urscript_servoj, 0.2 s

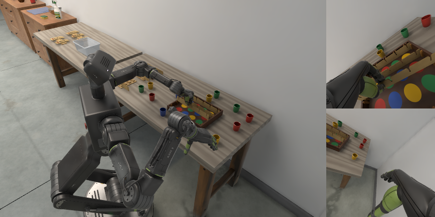R joints -11 86 56 116 91 -98 22, 349 -431 292, 0 0 -100, 100 0 0, 96, tips 15 -12 123, 21 106 124, 4 106 125, -13 107 122, -28 104 102. L joints 90 25 -96 90 46 -84 95, 601 109 82, 12 2 -99, -91 -41 -12, 0, tips 13 -38 124, 22 -51 125, 6 -51 126, -11 -43 56, -22 -42 51. Torso joints 337. Base. Camera -30 -977 1012, 29 73 -62, 93 -38 0
servoj([-0.1854, 1.5012, 0.9745, 2.0162, 1.5901, -1.7191, 0.3921]) # right
rq_move(0) # right
set_thumb([0.015, -0.012, 0.123]) # right
set_index([0.021, 0.106, 0.124]) # right
set_middle([0.004, 0.106, 0.125]) # right
set_ring([-0.013, 0.107, 0.122]) # right
set_little([-0.028, 0.104, 0.102]) # right
servoj([1.5738, 0.4307, -1.6749, 1.5710, 0.8074, -1.4701, 1.6542]) # left
rq_move(255) # left
set_thumb([0.013, -0.038, 0.124]) # left
set_index([0.022, -0.051, 0.125]) # left
set_middle([0.006, -0.051, 0.126]) # left
set_ring([-0.011, -0.043, 0.056]) # left
set_little([-0.022, -0.042, 0.051]) # left
set_torso([0.337])
set_base([0.000, 0.000, 0.0000])

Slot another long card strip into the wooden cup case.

servoj([1.5657, 0.4214, -1.6766, 1.5592, 0.8008, -1.4651, 1.6569]) # left
set_thumb([0.016, -0.054, 0.118]) # left
set_index([0.021, -0.043, 0.122]) # left
set_middle([0.005, -0.043, 0.121]) # left
set_little([-0.022, -0.042, 0.050]) # left
set_base([0.000, 0.000, 0.0002])
